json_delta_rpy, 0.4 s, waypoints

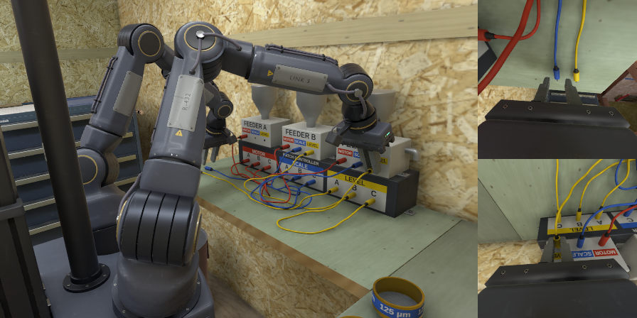R 580 -245 905, 43 1 -90, -1 100 0, 11. L 475 325 822, -1 43 -91, -100 -2 0, 30. Base. Camera -126 -678 1180, 56 77 -30, 80 -60 -5

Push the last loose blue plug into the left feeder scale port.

{"right": {"position": {"x": 0.6, "y": 0.2, "z": 1.3}, "rotation": {"roll": -1.2, "pitch": -0.3, "yaw": 0.3}, "grip": 0.00}, "left": {"position": {"x": -0.8, "y": 0.6, "z": -4.0}}}
